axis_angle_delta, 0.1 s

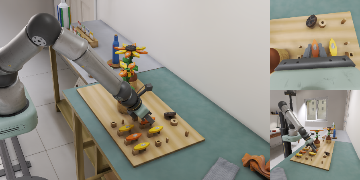R 547 -306 49, 62 0 -79, 0 -100 0, 24. Base. Camera -49 -1157 816, 44 73 -52, 87 -49 5

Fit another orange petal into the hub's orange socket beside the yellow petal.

position: 0.0 0.1 1.8; rotation: 0.00 0.00 1.00 1.0; gripper: 0.0
